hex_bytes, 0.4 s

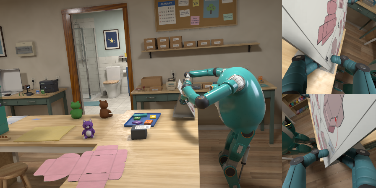R 410 583 2609, -17 69 -71, -86 24 44, 1, tips 0 -9 129, 12 10 130, -12 9 131. L 344 581 2253, 9 68 72, 97 -24 10, 1, tips 0 12 130, 12 -6 131, -12 -6 131. Base. Camera 732, -2 21 98, 100 8 0

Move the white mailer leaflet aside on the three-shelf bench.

800800800800800800FFF8008008008008008008007F27F4800800800800800800FFF8008008008008008008008008008097A4808
